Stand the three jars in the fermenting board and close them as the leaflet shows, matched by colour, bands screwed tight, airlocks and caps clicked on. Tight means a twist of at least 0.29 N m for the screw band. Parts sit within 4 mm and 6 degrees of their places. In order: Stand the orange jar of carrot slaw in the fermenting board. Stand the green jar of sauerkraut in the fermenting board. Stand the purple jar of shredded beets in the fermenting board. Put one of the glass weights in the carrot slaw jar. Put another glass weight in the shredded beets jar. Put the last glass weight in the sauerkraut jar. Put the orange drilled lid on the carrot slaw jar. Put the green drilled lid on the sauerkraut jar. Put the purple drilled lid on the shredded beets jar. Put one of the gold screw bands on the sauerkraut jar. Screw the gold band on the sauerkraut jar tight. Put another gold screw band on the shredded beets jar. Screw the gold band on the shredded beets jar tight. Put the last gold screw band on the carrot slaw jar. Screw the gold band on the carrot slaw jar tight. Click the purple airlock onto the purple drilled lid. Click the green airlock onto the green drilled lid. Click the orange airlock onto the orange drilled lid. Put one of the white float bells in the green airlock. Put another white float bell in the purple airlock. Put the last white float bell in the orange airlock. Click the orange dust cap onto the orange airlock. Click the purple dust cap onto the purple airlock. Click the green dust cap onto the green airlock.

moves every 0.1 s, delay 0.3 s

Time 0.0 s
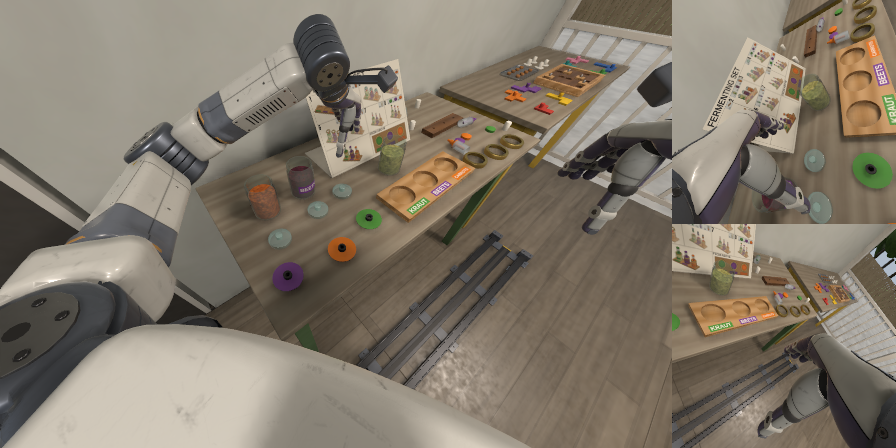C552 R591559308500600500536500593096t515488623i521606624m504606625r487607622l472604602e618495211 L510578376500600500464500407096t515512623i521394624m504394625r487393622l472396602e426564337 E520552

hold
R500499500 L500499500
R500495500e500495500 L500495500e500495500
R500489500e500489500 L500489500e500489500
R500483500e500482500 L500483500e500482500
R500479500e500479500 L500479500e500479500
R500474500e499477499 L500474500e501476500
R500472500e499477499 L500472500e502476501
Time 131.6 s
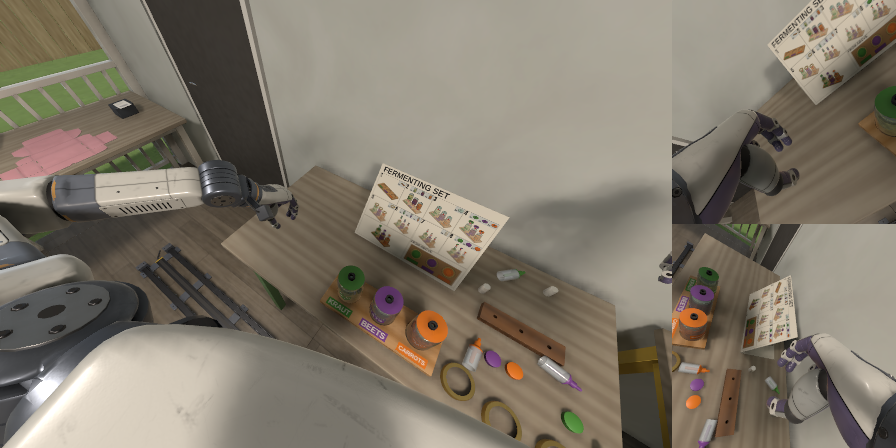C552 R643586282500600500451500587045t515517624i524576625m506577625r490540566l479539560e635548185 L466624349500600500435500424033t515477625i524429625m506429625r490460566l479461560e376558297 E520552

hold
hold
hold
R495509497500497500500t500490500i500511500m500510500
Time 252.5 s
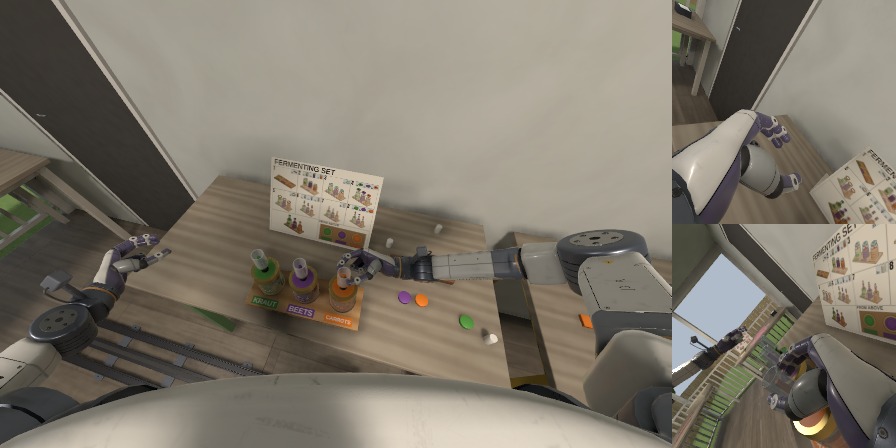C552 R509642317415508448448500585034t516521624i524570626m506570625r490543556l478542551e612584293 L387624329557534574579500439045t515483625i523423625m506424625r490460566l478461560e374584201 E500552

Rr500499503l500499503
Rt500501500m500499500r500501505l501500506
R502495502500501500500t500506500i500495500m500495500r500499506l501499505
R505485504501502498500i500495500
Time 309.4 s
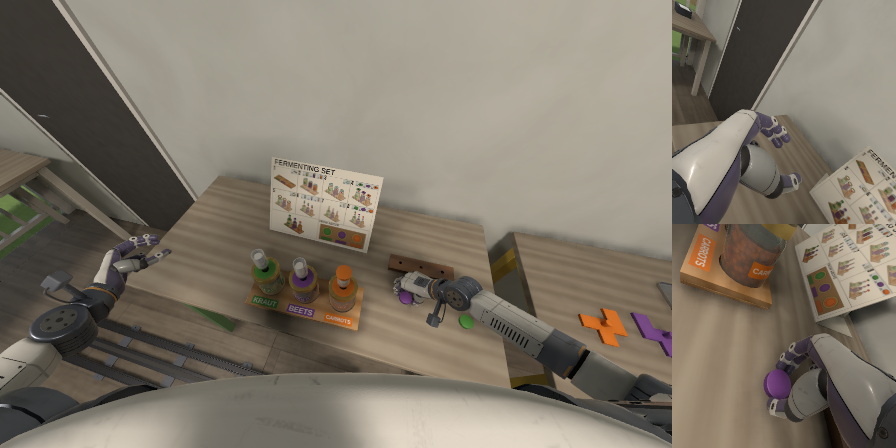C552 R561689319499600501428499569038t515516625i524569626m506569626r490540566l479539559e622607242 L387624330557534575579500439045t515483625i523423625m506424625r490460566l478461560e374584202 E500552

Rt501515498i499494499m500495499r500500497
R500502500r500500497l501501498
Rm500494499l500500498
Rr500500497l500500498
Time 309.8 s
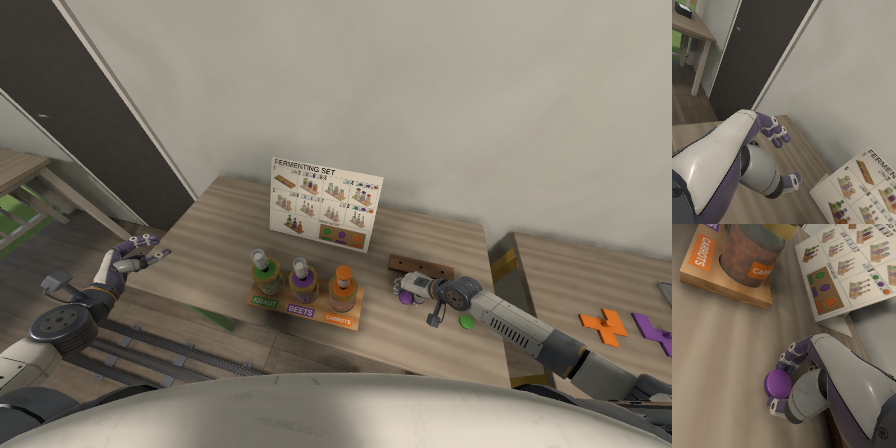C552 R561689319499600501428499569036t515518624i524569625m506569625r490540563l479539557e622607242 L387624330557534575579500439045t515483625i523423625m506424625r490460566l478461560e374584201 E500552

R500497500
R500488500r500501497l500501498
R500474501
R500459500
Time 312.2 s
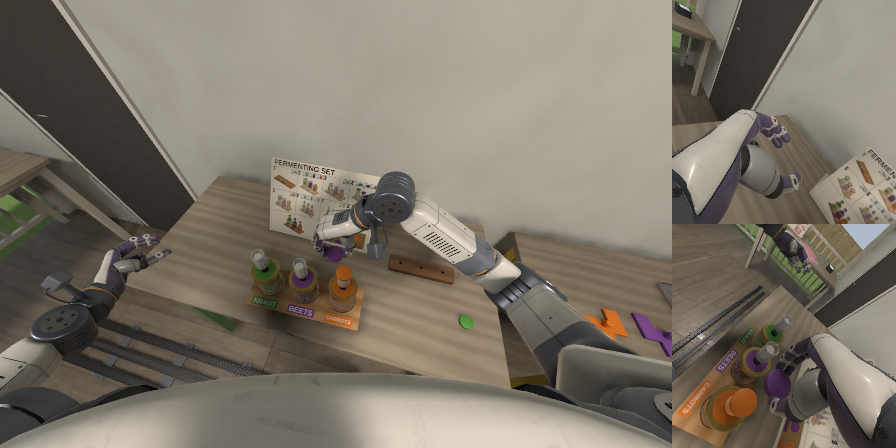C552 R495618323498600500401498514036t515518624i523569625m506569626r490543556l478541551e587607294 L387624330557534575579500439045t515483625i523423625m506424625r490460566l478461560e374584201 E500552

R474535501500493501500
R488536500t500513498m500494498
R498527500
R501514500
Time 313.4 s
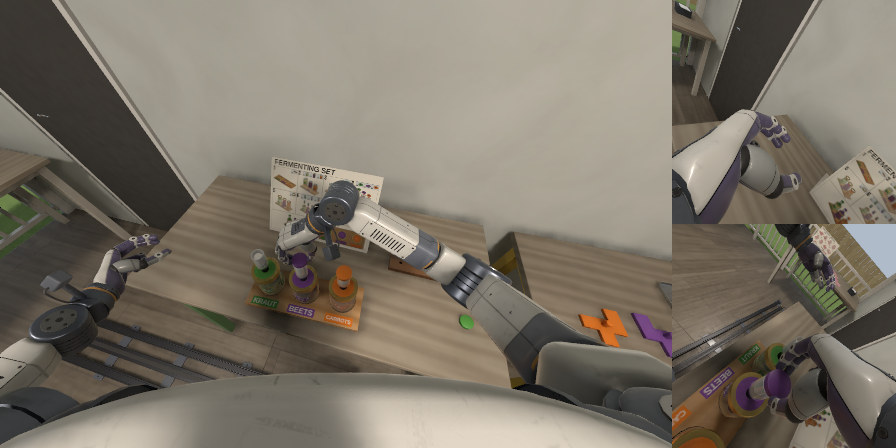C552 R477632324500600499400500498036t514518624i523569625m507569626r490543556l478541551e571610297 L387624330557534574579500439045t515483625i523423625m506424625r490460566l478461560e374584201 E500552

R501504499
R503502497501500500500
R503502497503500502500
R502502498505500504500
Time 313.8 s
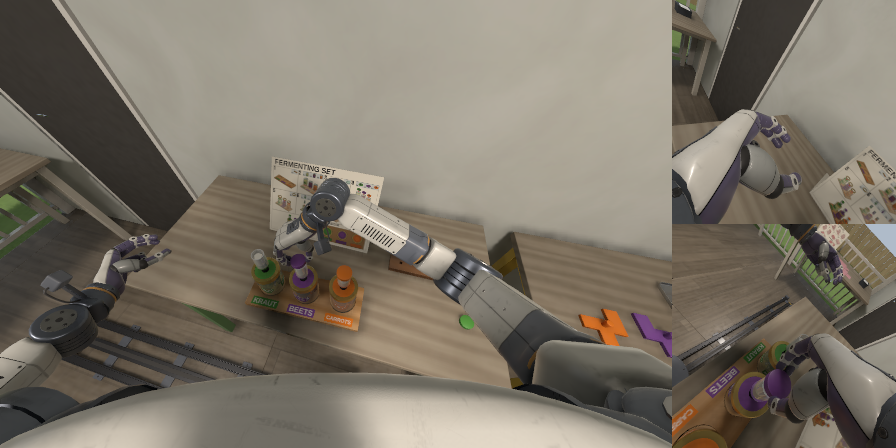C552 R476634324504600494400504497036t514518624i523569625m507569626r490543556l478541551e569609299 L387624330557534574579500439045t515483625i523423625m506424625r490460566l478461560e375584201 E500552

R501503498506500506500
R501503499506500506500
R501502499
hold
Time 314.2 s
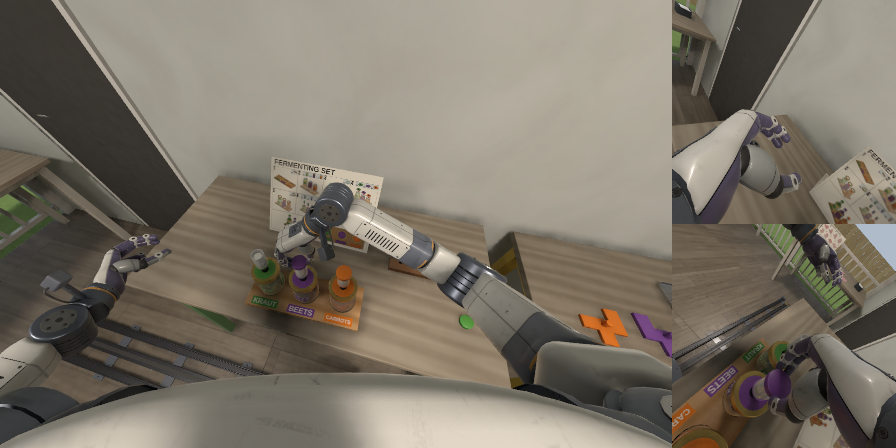C552 R476634323500600500400500498036t514518624i523569625m507569626r490543556l478541551e572611296 L387624329557534574579500439045t515483625i523423625m506424625r490460566l478461560e374584201 E500552

R500500500
hold
hold
R500503500t502522495i499489497m499489495r500499501
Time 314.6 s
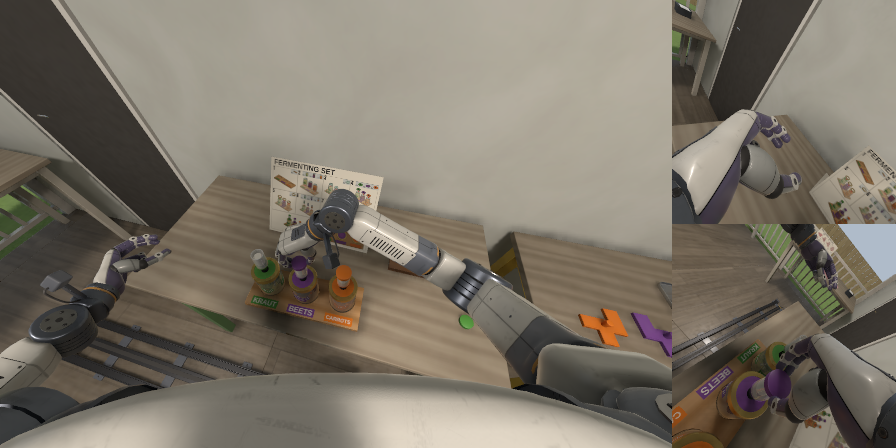C552 R476635323497600503400497498036t514518624i523569625m507569626r490543556l478541551e573612295 L387624330557534575579500439045t515483625i523423625m506424625r490460566l478461560e374584201 E500552

R500506500t504532491i499484495m499484493
R500507500t504533490
R500507500501500500500t504535490i498483495m500484494r500501500
R500509500
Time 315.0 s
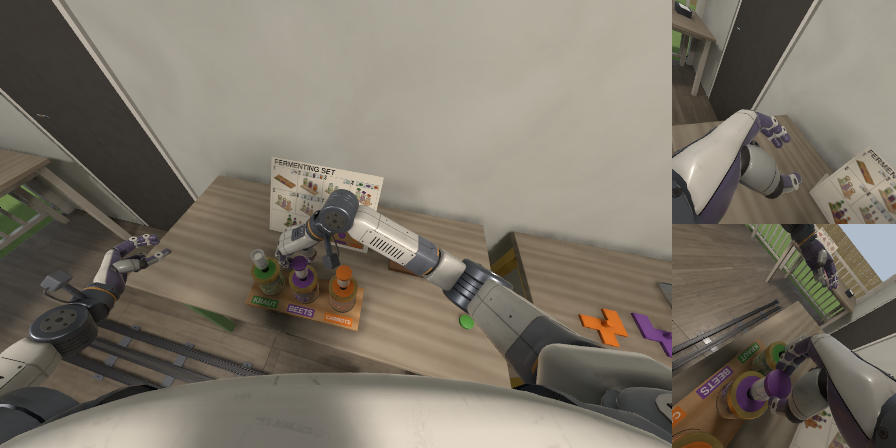C552 R476636323497600503400497497034t514519624i524568625m506568625r490543556l478541551e573612294 L387624330557534574579500439045t515483625i523423625m506424625r490460566l478461560e374584201 E500552

R500510500t504533490i497484495r500501499
R501510500t504531491i497486496m499486495
R501509500t503529493i498487497m499487496
R501505500t503527493i498488497m499488496
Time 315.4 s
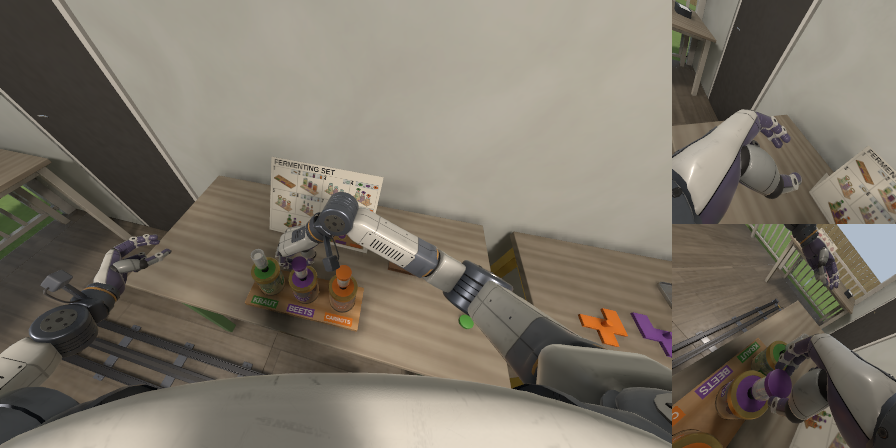C552 R476637324496600504400496497034t514518624i525567625m507567625r490543556l478541551e573613294 L387624330557534575579500439045t515483625i523423625m506424625r490460566l478461560e374584202 E500552

R501501500t503526494
R500498501t503524494i498489497m500489496
R500496501t503523495
R500496500t503522495i498489497
Rm500490496
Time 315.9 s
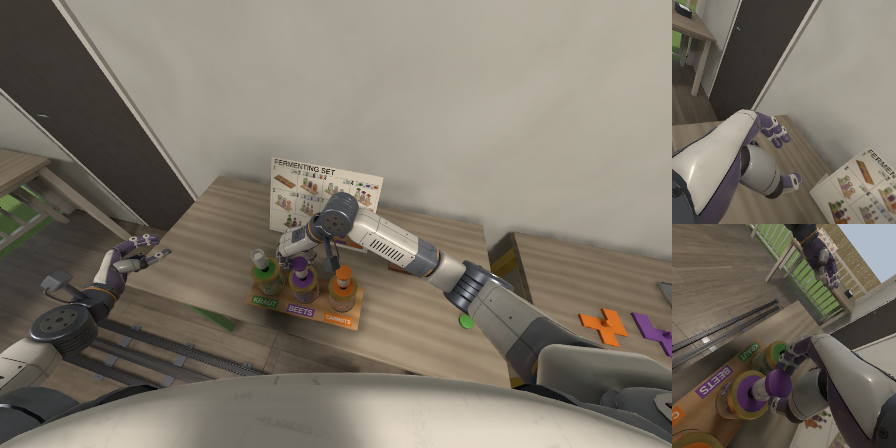C552 R476636323497600504400497497034t514519624i524568625m506568625r490543556l478541551e574612294 L387624330557534574579500439045t515483625i523423625m506424625r490460566l478461560e374584201 E500552

Ri498490497
Rt502523495i498489497m500490497
Rt502525494m500489496
R500498499t501513498i499494499m500494498
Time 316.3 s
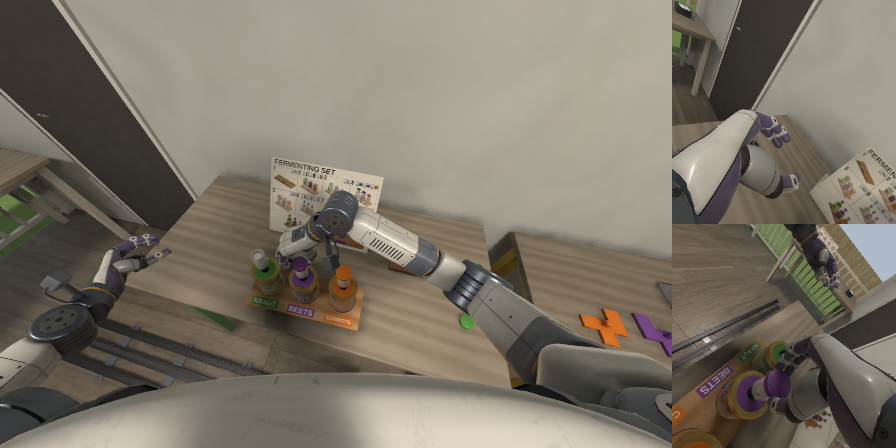C552 R476636323497600504400497497035t515518624i524568625m506568625r490543556l478541551e573612294 L387624329557534574579500439045t515483625i523423625m506424625r490460566l478461560e374583201 E500552

R500500499t500499500i500499500m500500499
R500501500t500498500i500502500m500502500
R500502500t500496500i500504500m500504500
Rt500492499i500513499m500512500r500499502l500499501
Rt500491500i500513500m500513500r500500504l501497503
Rt500497500i500509500m500509500r500499504l500498505
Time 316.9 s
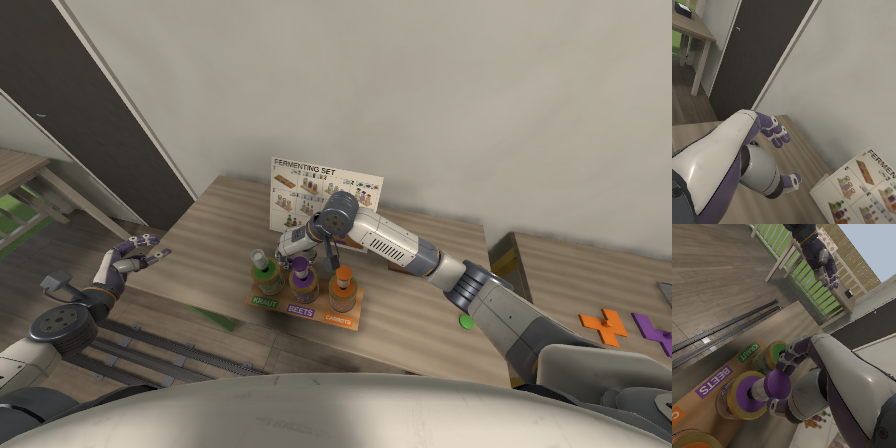C552 R476636324497600504400497497040t515515625i524570626m506570625r490543556l478541551e573612294 L387624330557534574579500439045t515483625i523423625m506424625r490460566l478461560e374584201 E500552

Rt500501500r500497504
R501495500r500497504l500500502
R500483500t500502500r500500503l501500502
R501469500r500501504
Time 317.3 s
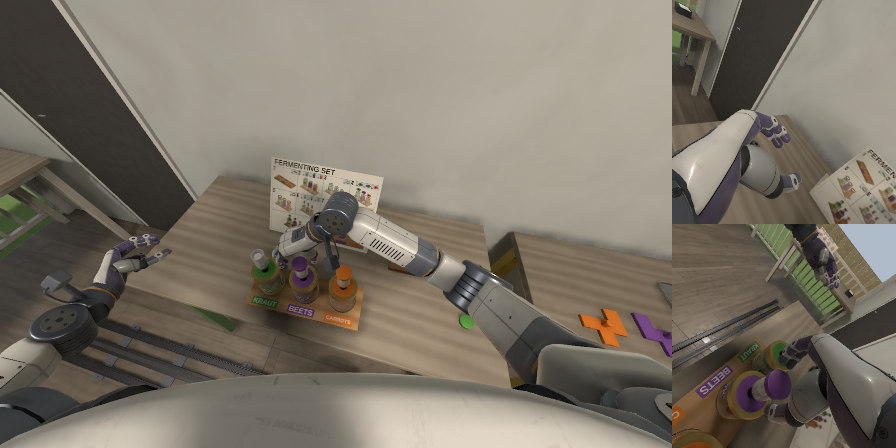C552 R476637324497600504400497497057t515510624i524582625m506582625r490541561l478539556e573612294 L387624330557534574579500439045t515483625i523423625m506424625r490460566l478461560e374584201 E500552

R502454499r500500502l501500502
R510450498499503500500r500500502l500500502
R526456495499509500500r500499501
R543472492499515500500
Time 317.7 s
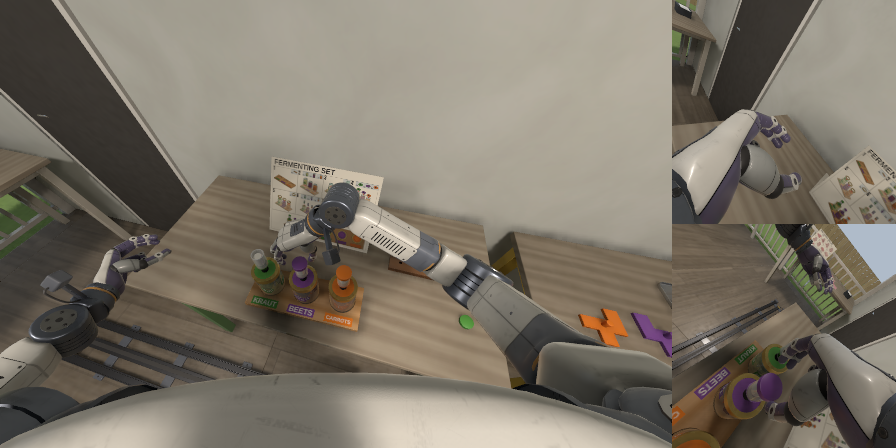C552 R477626323497600504400497497056t515511624i524582625m506582625r490541565l479539557e573609298 L387624330557534574579500439045t515483625i523423625m506424625r490460566l478461560e374584201 E500552

R554493490499518500500l500500501
R557511490499519500500
R557523490499520499500
R554527490500519499500e550509451
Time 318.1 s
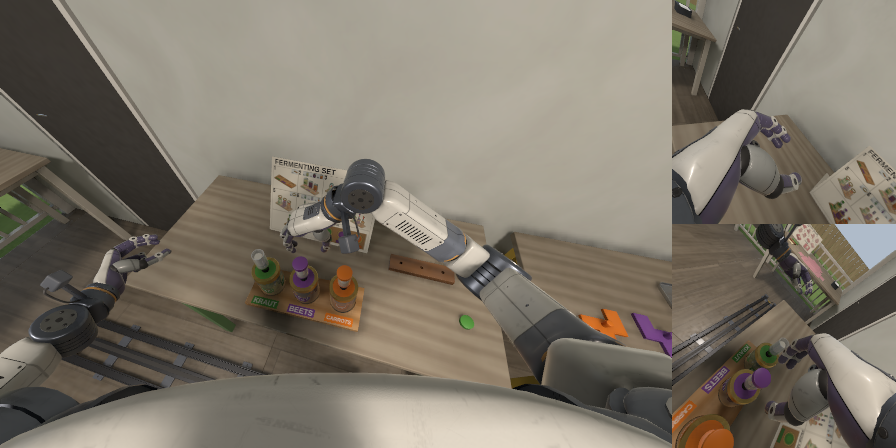C552 R494614320497600503402496518056t515511624i524582625m506582625r490540566l478539559e584606296 L387624329557534574579500439045t515483625i523423625m506424625r490460566l478461560e375584201 E500552

R552530490499518499500
R552531490499518500500
R553531490499518500500
R553530490500518500500
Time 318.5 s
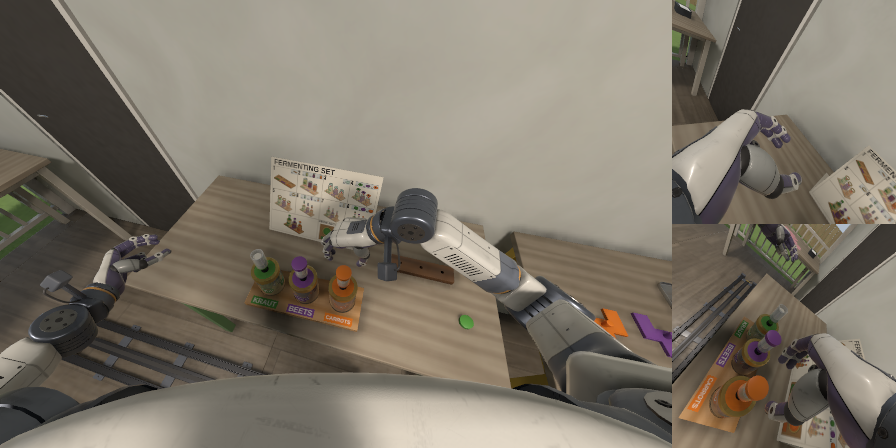C552 R513623316498600504408497540056t515511624i524582625m506582625r490540566l478539559e605610277 L387624329557534574579500439045t515483625i523423625m506424625r490460566l478461560e374584201 E500552

R553530490500518499500
R553531490499519499500
R552531490499518500500
R553531491500518500500
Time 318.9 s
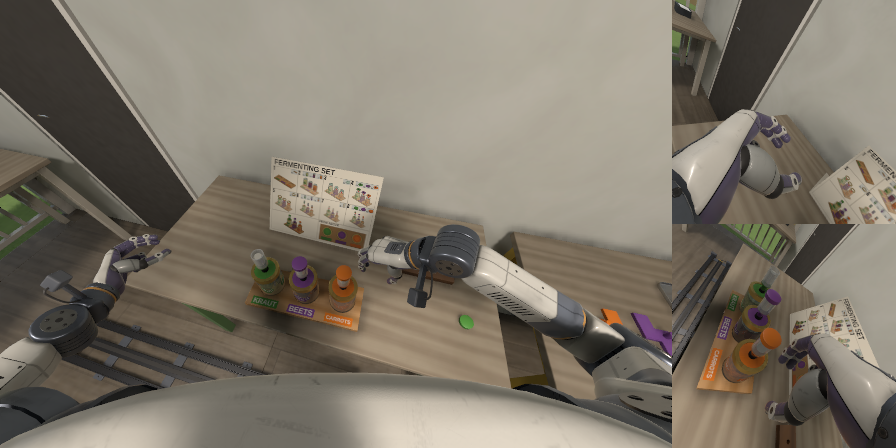C552 R536637312499600503423497564056t515511624i524582625m506582625r490540566l478539559e622604254 L387624330557534574579500439045t515483625i523423625m506424625r490460566l478461560e374584201 E500552

R553530491500518500500
R553530490500518500500
R552530490500518500500
R553531490499518499500
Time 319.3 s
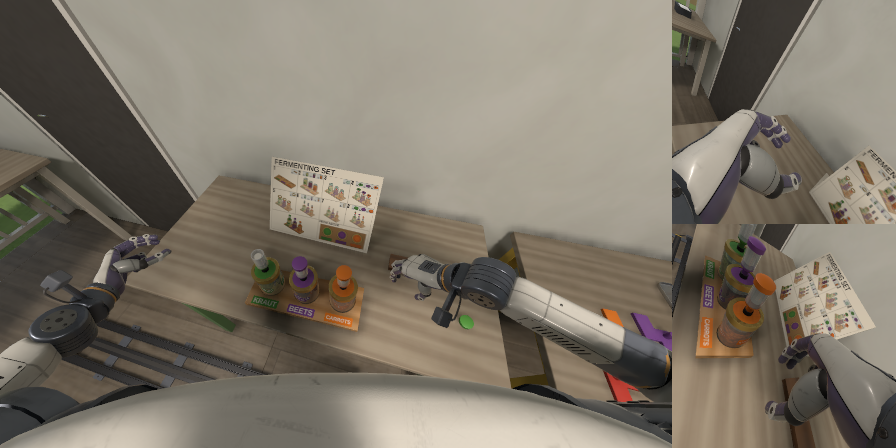C552 R555648309499600503439497579056t515511624i524582625m506582625r490540566l478539559e634589237 L387624330557534574579500439045t515483625i523423625m506424625r490460566l478461560e374584201 E500552

R552530491499518500500e504482476
R552530491500519500500e500491474
R553531490500519500500e496500471
R553532489499518499500e493507470
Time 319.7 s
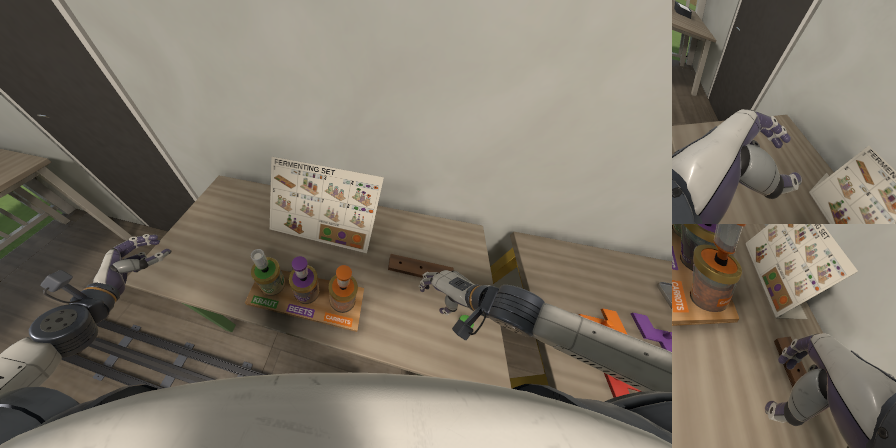C552 R576659305499600502460498592056t515511624i524582625m506582625r490540566l478539559e638577227 L387624329557534574579500439045t515483625i523423625m506424625r490460566l478461560e375584201 E500552

R552532490499518500500e489513471
R546530491500516500500e488515475
R535527493500512500500
R522521496500508499500
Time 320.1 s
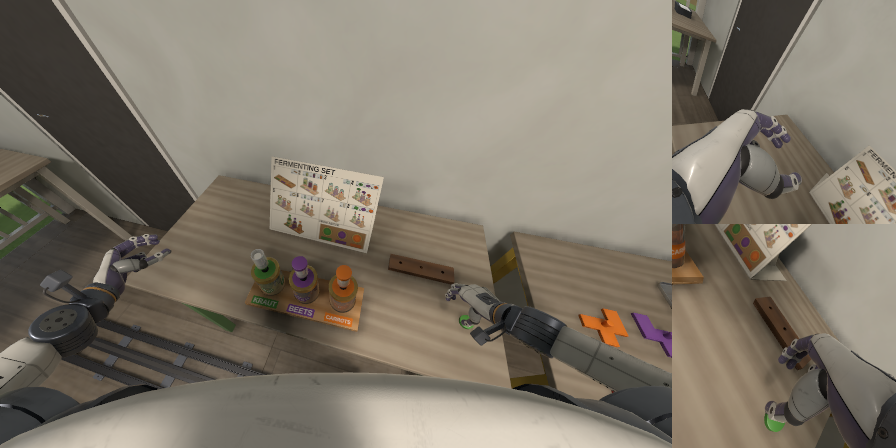C552 R599673300499600501488498599056t515511624i524582625m506582625r490540566l478539559e636578216 L387624330557534574579500439045t515483625i523423625m506424625r490460566l478461560e374584201 E500552

R511512499
hold
hold
hold
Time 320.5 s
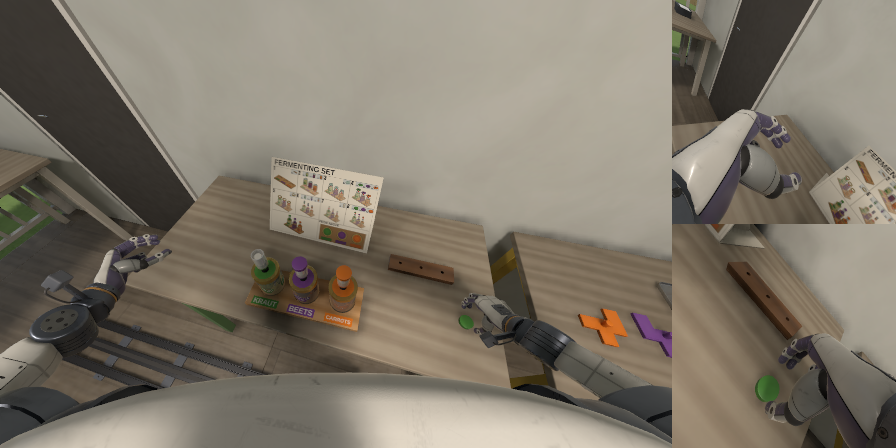C552 R607680298500600502497498600056t515511624i524582625m506582625r490540566l478539559e632584211 L387624330557534574579500439045t515483625i523423625m506424625r490460566l478461560e374584201 E500552

R499510500
R499520499
R499524500
R499521500
R499513500
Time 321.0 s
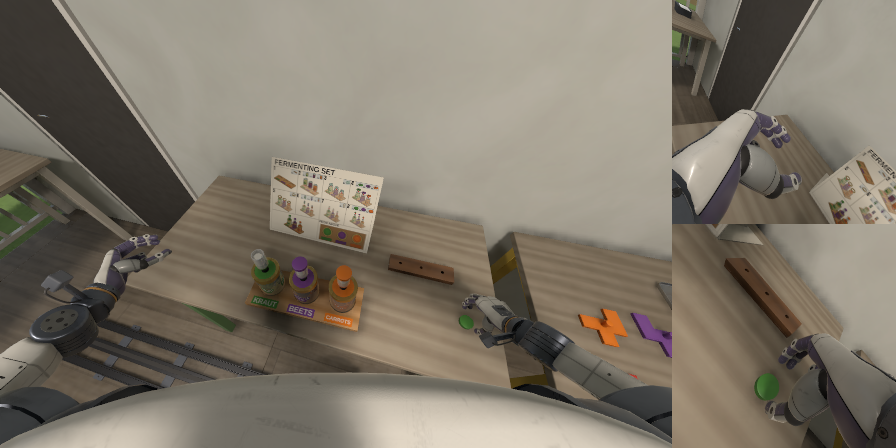C552 R607683298500600502497498600056t515511624i524582625m506582625r490540566l478539559e631587211 L387625330557534574579500439045t515483625i523423625m506424625r490460566l478461560e375584201 E500552

hold
hold
R501501500500501500500
Rt501501500
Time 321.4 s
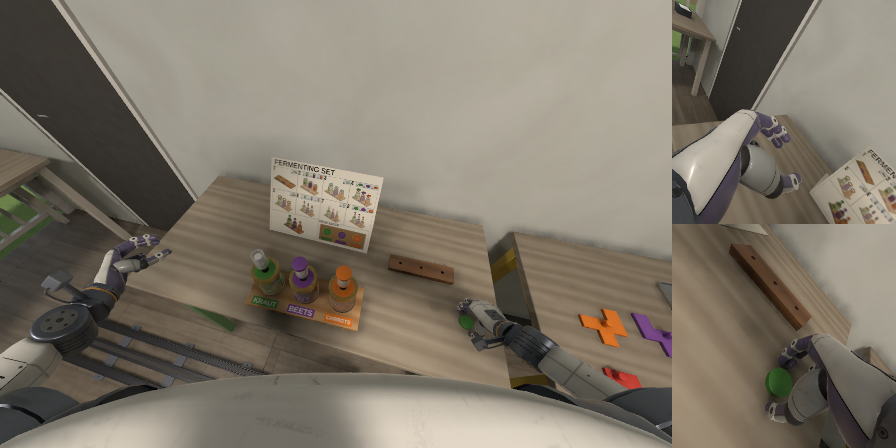C552 R606690298500600502497498600057t514511624i524582625m506582625r490540566l478539559e629591212 L387625330557534574579500439045t515483625i523423625m506424625r490460566l478461560e375584201 E500552

hold
Rt500513500i500488500m500488500
hold
Ri500488500m500488500
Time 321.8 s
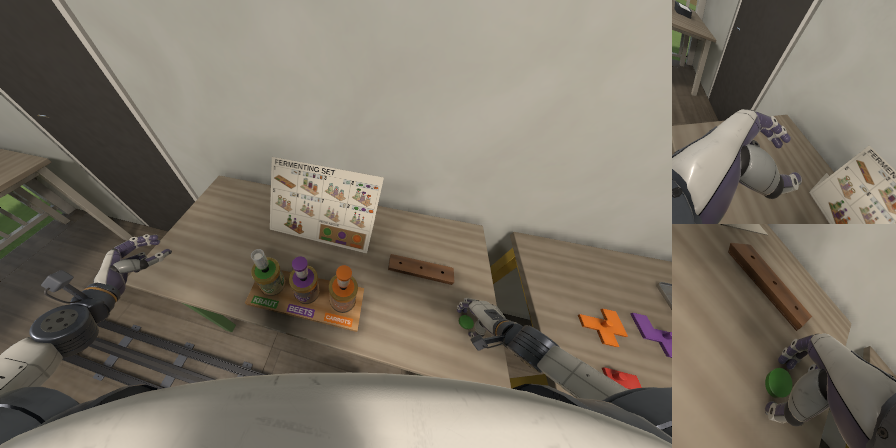C552 R606690298500600501498499600057t515510624i524582625m506582625r490540566l478539559e629591212 L387625330557534574579500439045t515483625i523423625m506424625r490460566l478461560e375584201 E500552

R500502500t500509500
Rt501502499i499499499m500499499
Rt501508498i499498499m500497498r500501498l501501498
Rt502513498i499496499m500495498r500500497
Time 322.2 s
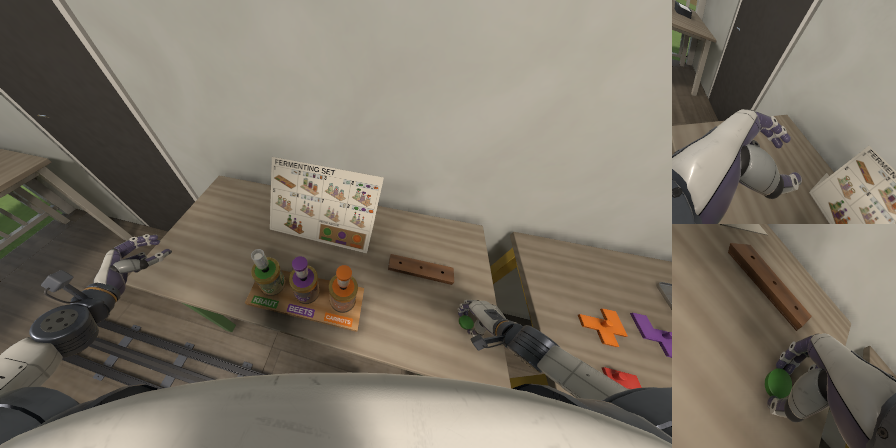C552 R606689298500600501498499600038t515518625i524570626m506571626r490540566l478539559e629591212 L387625330557534575579500439045t515483625i523423625m506424625r490460566l478461560e375584201 E500552

Rt502513498l501500497
Rt501514498i500494499m500494499r500500497l500500498
Rm500493499r500500497l500500498
Ri499493499r500500497l500500498
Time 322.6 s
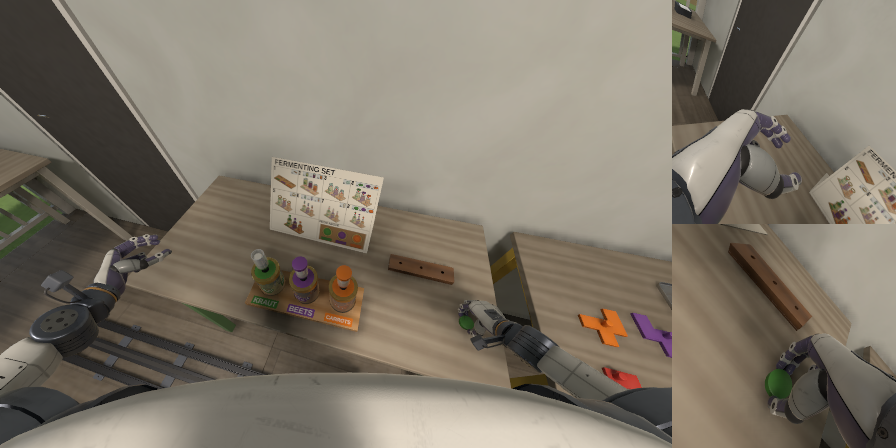C552 R606690298500600501498499600037t515519624i524570625m506571625r490540564l479540558e629591212 L387625330557534575579500439045t515483625i523423625m506424625r490460566l478461560e375584201 E500552

Ri499494499r500500497l501501498
R501496500
R501487500m499494498r500501497l500501498
R498473501501499500500
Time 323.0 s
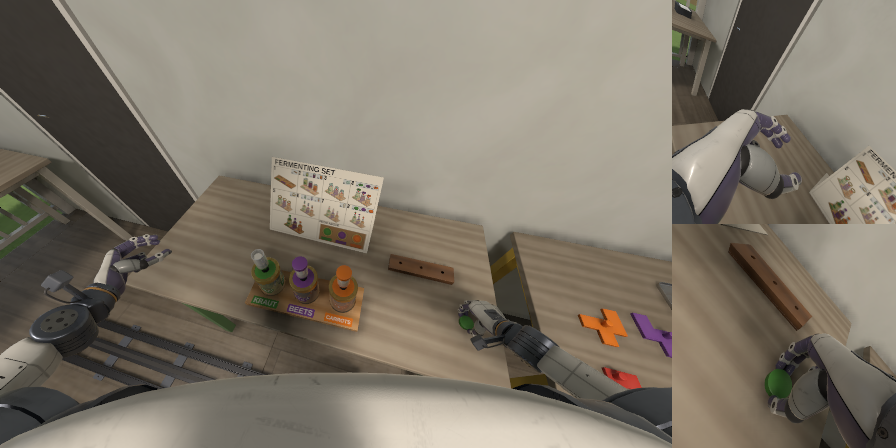C552 R606690298500600501498499600036t514519624i524569625m507570626r491540560l479540555e629591212 L387625330557534575579500439045t515483625i523423625m506424625r490460566l478461560e375584201 E500552

R492459502501497500500
R482452503500495500500t502514498r499501499l500501498
R471452505499492500500
R461457508499489500500e515473521
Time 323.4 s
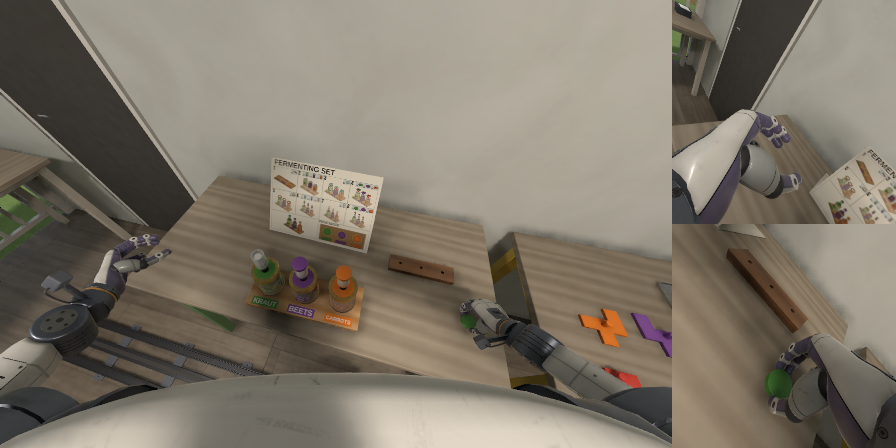C552 R606683298500600502497498600036t514519624i524569625m506570625r491541558l479541553e632585211 L387624329557534574579500439045t515483625i523423625m506424625r490460566l478461560e374584201 E500552

R455462510500487500500t501514498r500501499e513480527
R451467510500486500500
R448471510500485501500
R447473510500485501500
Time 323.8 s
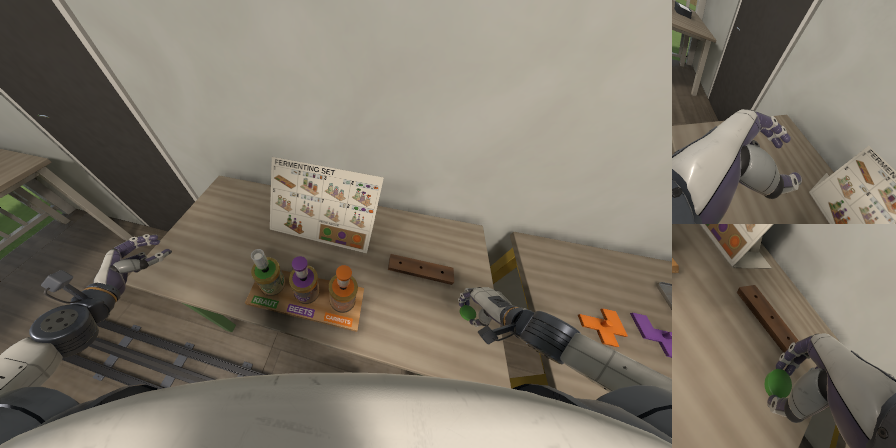C552 R592663301500600502483498599036t515519624i524569625m506570625r490542557l478542551e637574218 L387624330557534575579500439045t515483625i523423625m506424625r490460566l478461560e375584201 E500552

R447475510500485500500
R445476511500485500500
R444476511500484501500
R445476511500484501500
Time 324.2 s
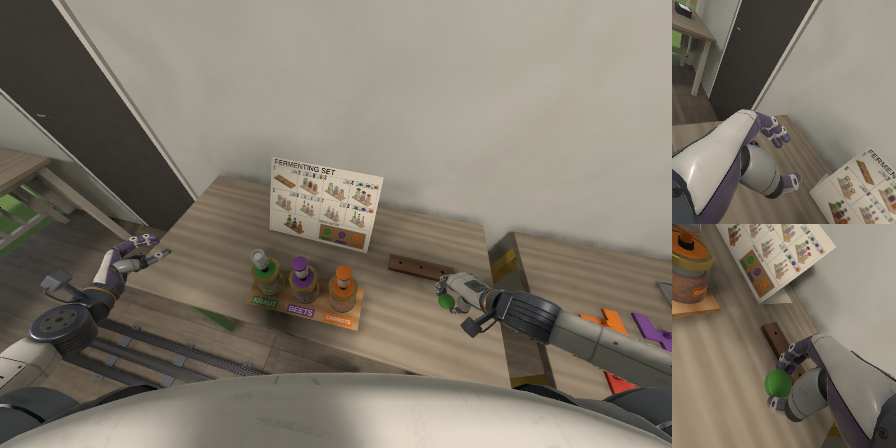C552 R571652305500600502464498593036t515519625i524569625m506570625r490542556l478542551e638577229 L387624330557534575579500439045t515483625i523423625m506424625r490460566l478461560e374584201 E500552

R446476511500484500500
R445476512500485500500
R445475512500485501500
R446475511500485501500t500514498r500501500
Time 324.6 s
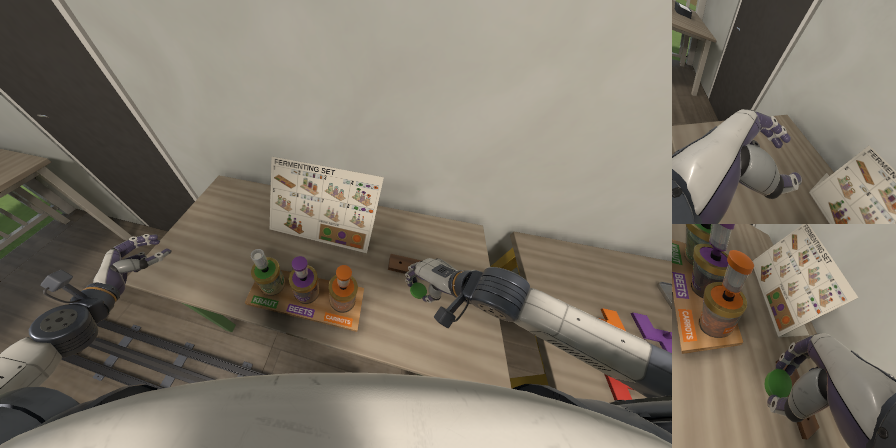C552 R552643309499600502447498585036t515519625i524569625m506570625r490542556l478542551e630596240 L387624330557534575579500439045t515483625i523423625m506424625r490460566l478461560e374584201 E500552

R446476511500485500500
R446477511500485500500
R445476511500484500500
R445476511500484501500
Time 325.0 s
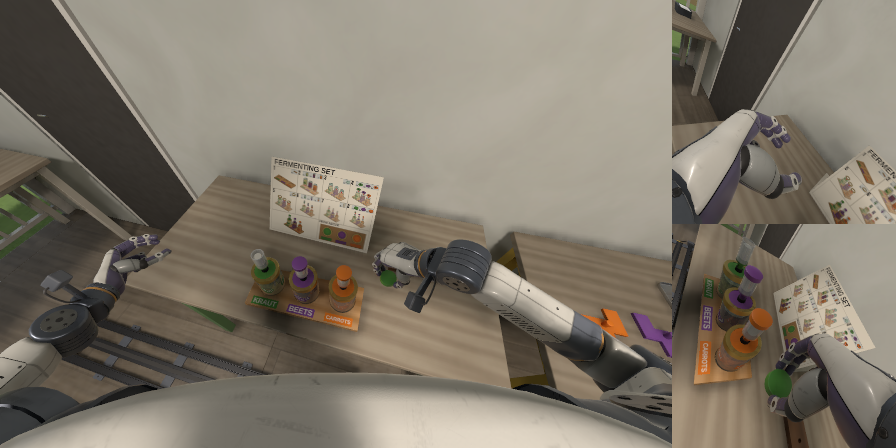C552 R530634314499600501430498572036t515519625i524569625m506570625r490543556l478542551e615610260 L387624330557534575579500439045t515483625i523423625m506424625r490460566l478461560e374584201 E500552

R445475510500484501500
R446476510500485500500
R446476510500485500500
R446476511500485500500
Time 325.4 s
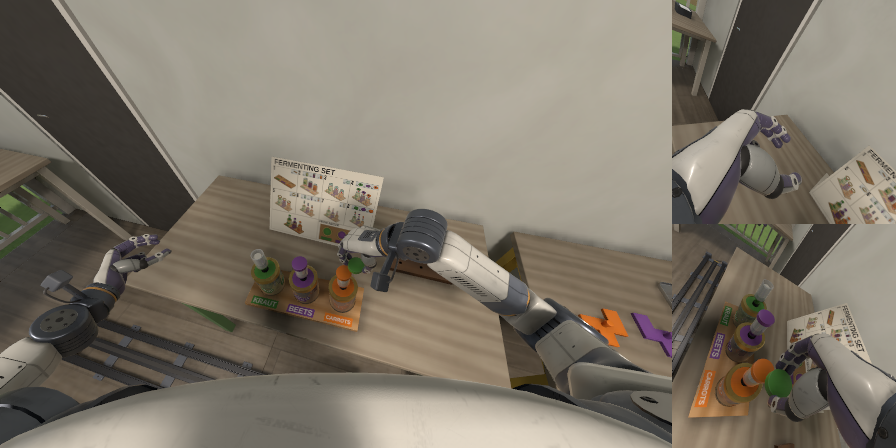C552 R506623319499600501415498553036t514519625i524569625m506570625r490543556l478542551e596613281 L387624330557534575579500439045t515483625i523423625m506424625r490460566l478461560e374584201 E500552

R446476511500485501500
R445476511500485501500
R445478510500485501500
R444481511500484500500
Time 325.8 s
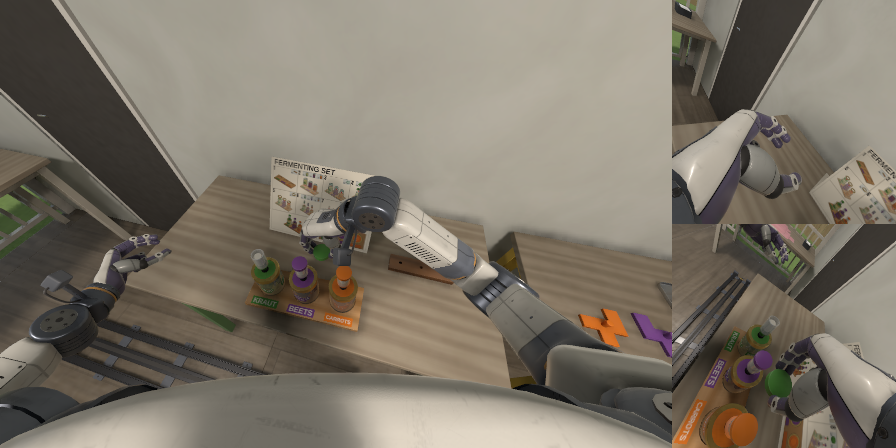C552 R485614323499600501406499534036t514519625i524569625m506570625r490543556l478542551e576608297 L387624330557534575579500439045t515483625i523423625m506424625r490460566l478461560e374584201 E500552

R443488511500484500500
R445501510500484501500e459474515
R451519509500486501500e474473513
R465537507501490501500e489478511
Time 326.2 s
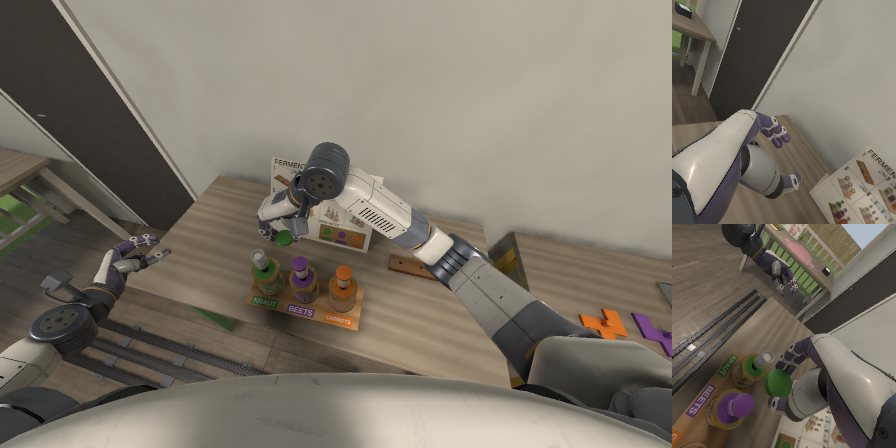C552 R465607327499600500401499515036t514519625i524569625m506570625r490543556l478542551e555599307 L387624330557534575579500439045t515483625i523423625m506424625r490460566l478461560e374584201 E500552

R481550505e502487507
R495551502500499501500e511494505
R501544501500500501500e512494504
R502530501e508494504
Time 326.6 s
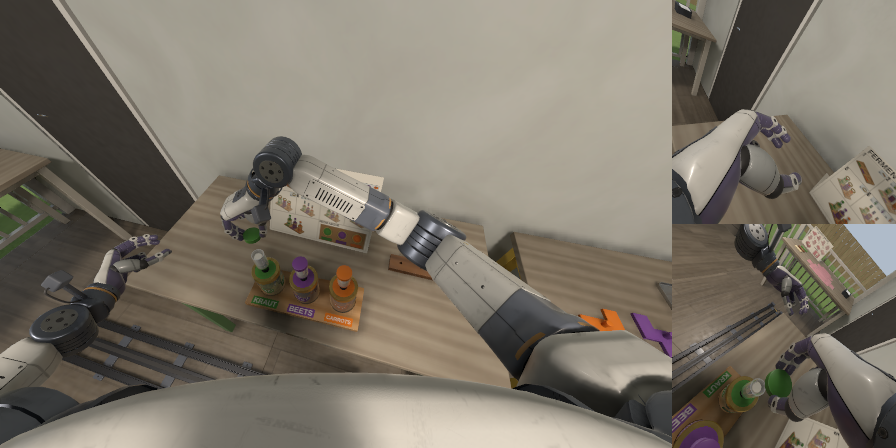C552 R448616330500600500400500498036t514519625i524569625m506570625r490543556l478542551e548590312 L387625330557534575579500439045t515483625i523423625m506424625r490460566l478461560e375584201 E500552

R501515501
hold
hold
hold
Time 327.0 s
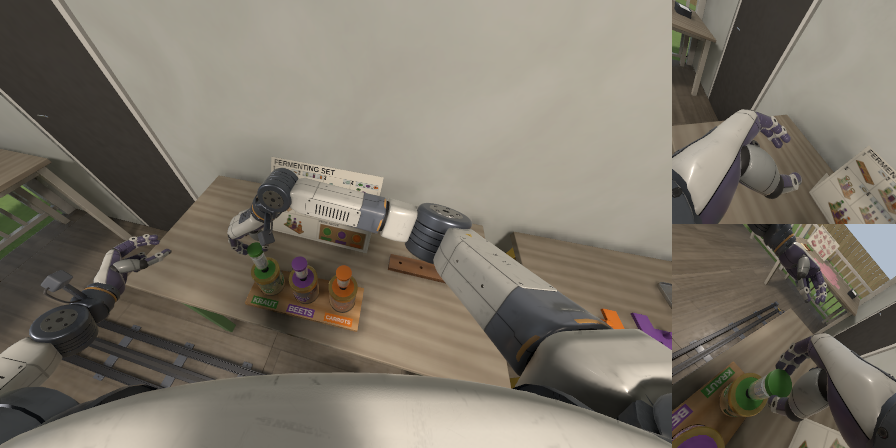C552 R447631331499600500400499497036t514519625i524569625m506570625r490543556l478542551e550588313 L387624330557534574579500439045t515483625i523423625m506424625r490460566l478461560e374584201 E500552

R497503501496500496500e490490503
R494506502493500492500e480482505
R494506502494500493500e482482505
R497506501e493490503
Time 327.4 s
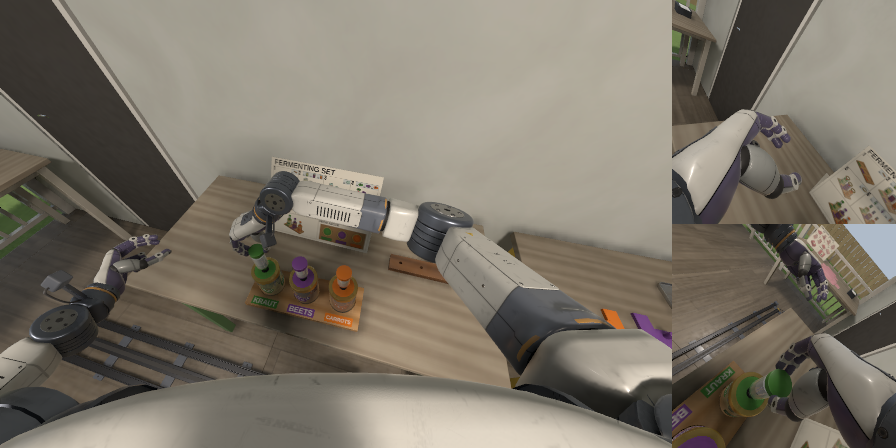C552 R447631331499600500400499497036t514519625i524569625m506570625r490543556l478542551e550587314 L387624330557534574579500439045t515483625i523423625m506424625r490460566l478461560e374584201 E500552

R501504499
R503502497
R504501497503500502500
R503502498505500505500
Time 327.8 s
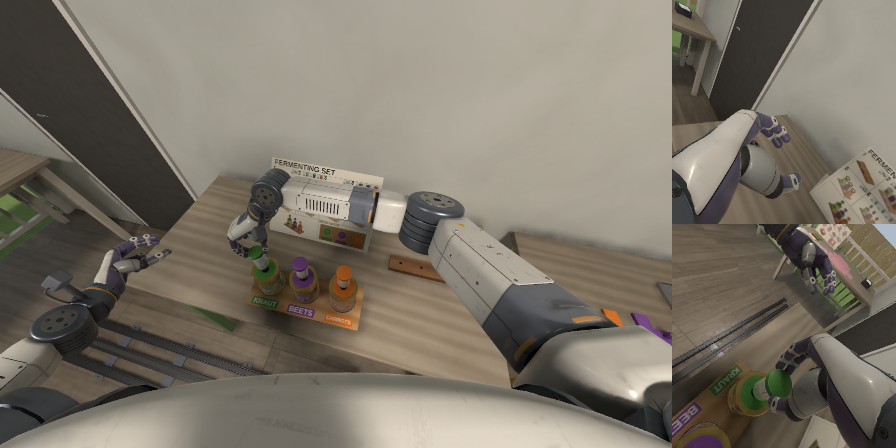C552 R446634331506600493400506497036t514519625i524569625m506570625r490543556l478542551e546582315 L387625330557534574579500439045t515483625i523423625m506424625r490460566l478461560e375584201 E500552

R502503498506500506500
R502503499506500506500t502513497m501492497
R501502499
hold
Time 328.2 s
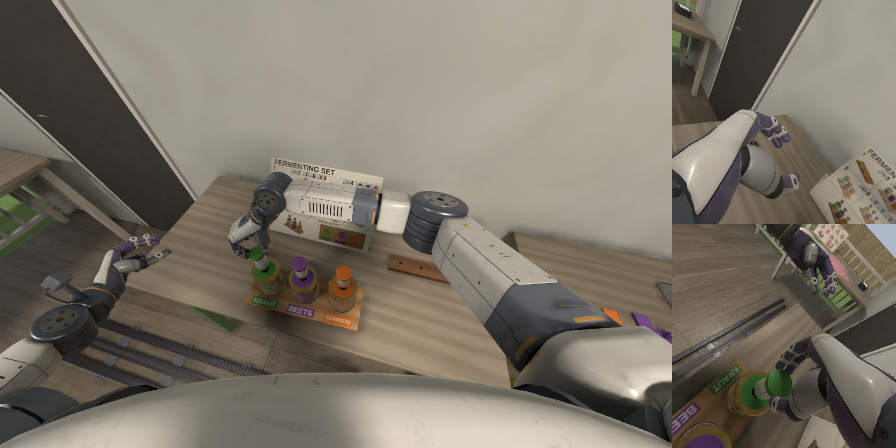C552 R447634330502600497400502497036t514520625i524569626m506571625r490543556l478542551e549584315 L387624329557534574579500439045t515483625i523423625m506424625r490460566l478461560e375584201 E500552

hold
R500500500
hold
R501501500t503523495i498489498m499489497l500500501
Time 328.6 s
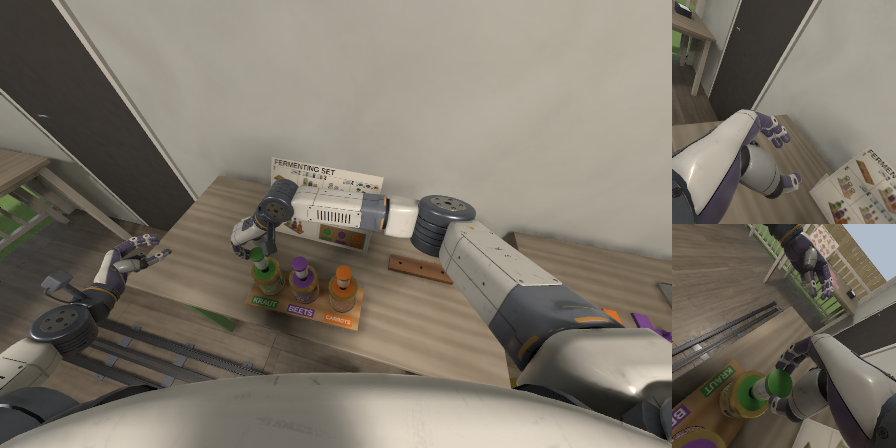C552 R447635330498600502400498497036t514519624i524569625m507570625r490543556l478542551e551585315 L387624329557534575579500439045t515483625i523423625m506424625r490460566l478461560e374584201 E500552

R500504500t504534489i498484495m499483494
R500507500t505536488i498483494
R500508500i498482494m499481493
R500507500t505534489i497483495m499482493l500500499
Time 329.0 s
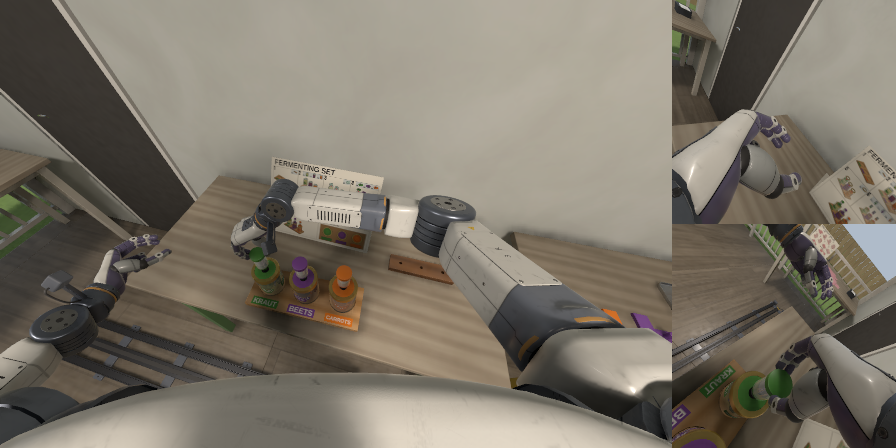C552 R447636330498600502400498497035t514520624i524569626m506570625r490543556l478542551e551585314 L387624330557534574579500439045t515483625i523423625m506424625r490460566l478461560e375584201 E500552

R500509500500500500500t504533490i497484496m499483494
R500510500t504530491i497485496m500484495
Rt504528492i498486497m500486495
R501507500t505526493i498488497m500487496
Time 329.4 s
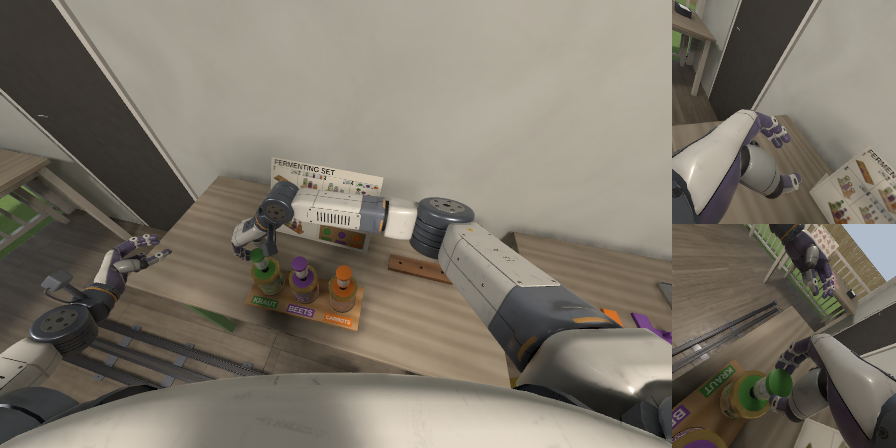C552 R446637331498600502400498497034t514520624i524568625m506570625r490543556l478542551e551586314 L387624330557534575579500439045t515483625i523423625m506424625r490460566l478461560e374584202 E500552

R501503500t504525494
R501499500t504524494i498489497m500488496
R501496500t504523494
R501496500m500488496
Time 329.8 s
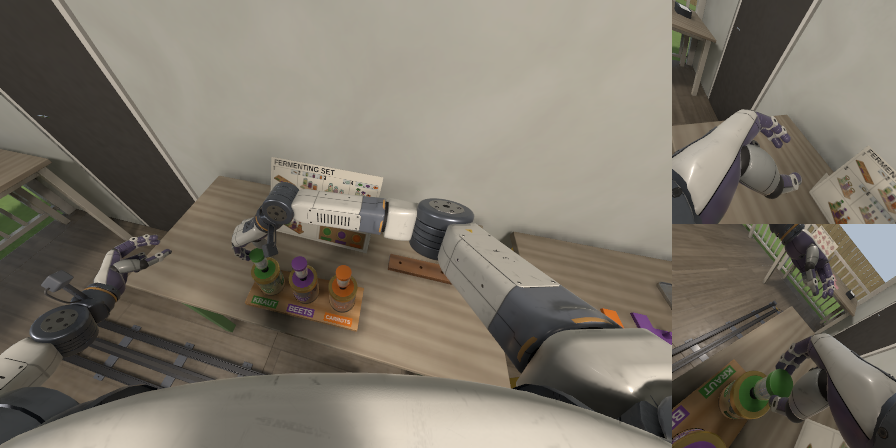C552 R446637331497600502400497497034t514520624i523568625m506570625r490543556l478542551e551586314 L387624330557534575579500439045t515483625i523423625m506424625r490460566l478461560e374584201 E500552

R500496500
Rt503525494i499488497m500487496
hold
hold
